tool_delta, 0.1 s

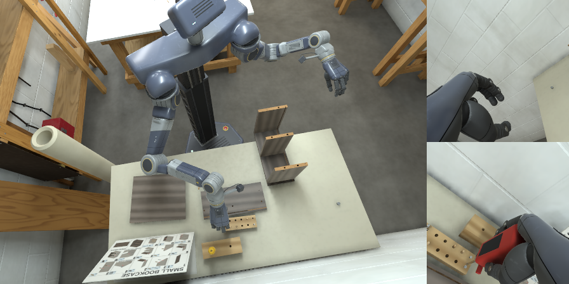R -36 1043 78, 0 100 -2, 16 -2 -99, 35, tips 16 23 124, 23 73 125, 6 74 125, -12 62 120, -27 68 109. L 479 868 609, 29 86 -42, -25 49 83, 35, tips 15 -22 124, 24 -71 125, 7 -72 125, -10 -40 66, -21 -39 60. Base. Camera 2031, -7 91 40, 100 8 0

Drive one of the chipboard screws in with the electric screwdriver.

R499500502500499500485t508550473i498468488m499481494r500502500l500500500 L500500500500500500501t500500500i500499500m500500500r500500500l500500500 B500500500
